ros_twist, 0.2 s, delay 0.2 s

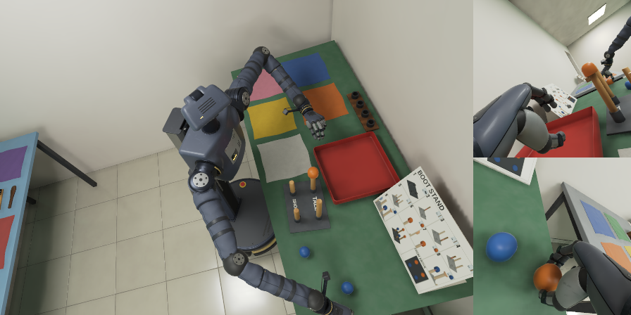R 674 -495 33, -1 0 -100, 100 -10 -1, 41, tips 15 17 124, 24 74 125, 6 72 125, -9 40 58, -21 41 53. L 444 242 156, 44 -64 -63, -48 43 -77, 44, tips 15 -17 124, 23 -76 125, 6 -77 125, -10 -40 66, -22 -39 59. Base. Camera 599 -632 1489, -33 43 -84, 93 31 -21

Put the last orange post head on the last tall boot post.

right_twist: {linear: {x: -0.005, y: 0.012, z: 0.154}, angular: {x: 0.00, y: 0.00, z: 0.00}}
right_gripper: {position: 0.026}
right_thumb: {thumb_x: 0.000, thumb_y: 0.000, thumb_z: 0.000}
right_index: {index_x: 0.000, index_y: 0.000, index_z: 0.000}
right_middle: {middle_x: 0.000, middle_y: 0.000, middle_z: 0.000}
right_ring: {ring_x: 0.000, ring_y: 0.000, ring_z: 0.000}
right_little: {little_x: 0.000, little_y: 0.000, little_z: 0.000}
left_twist: {linear: {x: 0.000, y: 0.000, z: 0.000}, angular: {x: 0.00, y: 0.00, z: 0.00}}
left_gripper: {position: 0.044}
left_thumb: {thumb_x: 0.000, thumb_y: 0.000, thumb_z: 0.000}
left_index: {index_x: 0.000, index_y: 0.000, index_z: 0.000}
left_middle: {middle_x: 0.000, middle_y: 0.000, middle_z: 0.000}
left_ring: {ring_x: 0.000, ring_y: 0.000, ring_z: 0.000}
left_little: {little_x: 0.000, little_y: 0.000, little_z: 0.000}
cmd_vel: {linear: {x: 0.000, y: 0.000}, angular: {z: 0.00}}
